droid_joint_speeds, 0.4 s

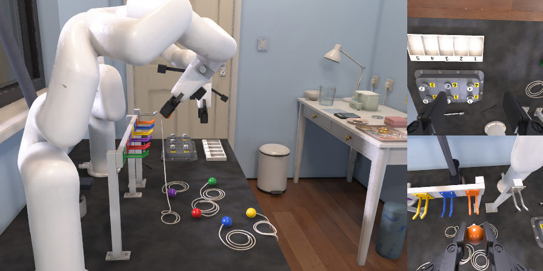R joints 25 19 23 86 25 100 -125, 306 81 309, -63 8 -77, 13 99 0, 28. L joints -39 -8 22 132 6 54 -22, 465 441 186, 2 -3 -100, -3 -100 2, 89. Camera 264 -987 547, 14 95 -29, 99 -14 2

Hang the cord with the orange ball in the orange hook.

[0.03, -0.24, 0.05, 0.34, 0.10, -0.15, 0.02, 0.79, 0.00, 0.00, 0.00, 0.00, 0.00, 0.00, 0.00, 0.00]
